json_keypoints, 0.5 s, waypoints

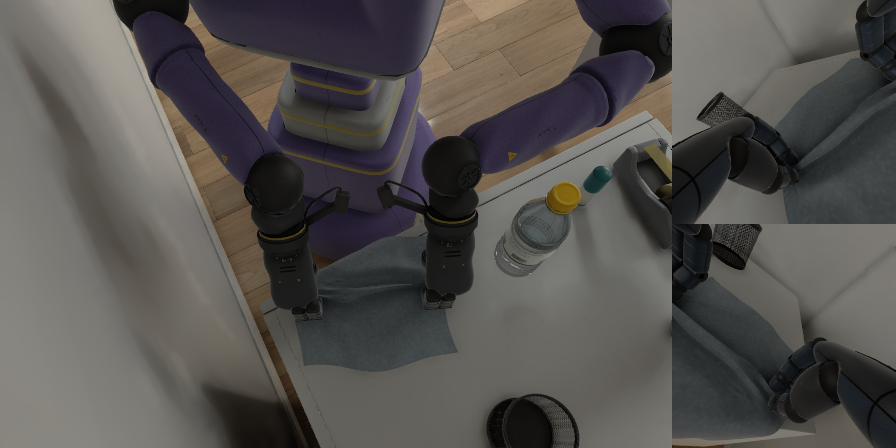R 577 157 815, 1 -1 -100, 92 39 0, 0, tips 17 27 106, 26 43 106, 7 43 106. L 508 321 816, 0 -1 -100, -92 -38 0, 0, tips 17 -31 106, 26 -44 107, 7 -44 107. Camera 711 299 1516, -34 -19 -92, -32 94 -8
{"right": {"points": [576.5, 158.2, 935.1, 567.8, 153.3, 815.1, 586.6, 161.2, 815.2], "thumb": [16.6, 27.4, 106.3], "index": [26.3, 43.4, 106.2], "middle": [7.2, 43.4, 106.2]}, "left": {"points": [508.1, 321.7, 935.9, 499.1, 316.9, 815.9, 517.6, 324.5, 815.9], "thumb": [16.7, -31.0, 106.5], "index": [26.3, -44.1, 106.9], "middle": [7.2, -44.1, 106.8]}}

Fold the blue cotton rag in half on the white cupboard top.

{"right": {"points": [576.0, 156.9, 930.3, 567.3, 151.7, 810.3, 585.7, 159.4, 810.3], "thumb": [21.6, 67.2, 84.7], "index": [26.3, 20.8, 90.3], "middle": [7.2, 31.4, 99.7]}, "left": {"points": [507.3, 321.3, 931.8, 497.4, 316.2, 811.9, 515.8, 323.9, 811.7], "thumb": [21.9, -70.7, 83.5], "index": [26.3, -18.6, 89.8], "middle": [7.2, -29.1, 99.4]}}
